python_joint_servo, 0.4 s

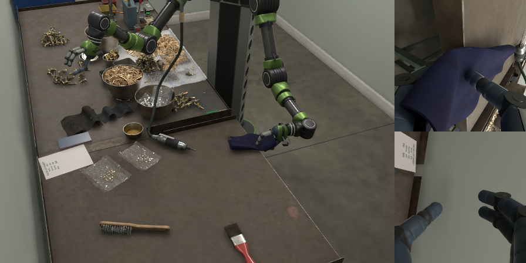R joints 14 52 83 0 -108 0, 827 -407 355, 89 -22 -39, 38 -9 92, 45, tips 0 -32 145, 12 31 146, -12 31 146. L joints 45 26 56 90 -104 82, 574 409 5, 40 -67 -62, 32 -53 79, 11, tips 0 14 144, 12 -14 146, -12 -14 147. Torso joints 511. Camera 2031 684 1286, -71 -29 -64, -40 92 2
right.servo_j([0.246, 0.913, 1.444, -0.002, -1.884, -0.002])
right.gripper.move(0.045)
right.move_thumb(0.000, -0.032, 0.145)
right.move_index(0.012, 0.031, 0.146)
right.move_middle(-0.012, 0.031, 0.146)
left.servo_j([0.782, 0.459, 0.972, 1.570, -1.813, 1.435])
left.gripper.move(0.011)
left.move_thumb(0.000, 0.014, 0.144)
left.move_index(0.012, -0.014, 0.146)
left.move_middle(-0.012, -0.014, 0.147)
torso.move(0.511)

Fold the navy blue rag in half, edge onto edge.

right.gripper.move(0.046)
right.move_index(0.012, 0.031, 0.147)
right.move_middle(-0.012, 0.031, 0.147)
left.servo_j([0.776, 0.454, 0.987, 1.571, -1.807, 1.448])
left.gripper.move(0.000)
left.move_thumb(0.000, 0.000, 0.141)
left.move_middle(-0.012, -0.015, 0.147)
